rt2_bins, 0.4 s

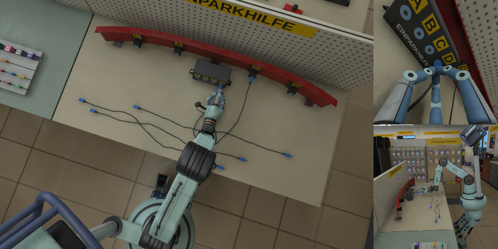R 617 -65 51, 98 -1 -21, 10 -87 48, 3, tips 0 -8 146, 9 6 146, -9 5 147. Base. Camera 275 -9 1193, 13 4 -99, 30 -95 0

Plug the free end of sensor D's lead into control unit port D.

0 121 128 129 128 128 128 255 128 113 134 144 137 137 111 137 138 128 128 128
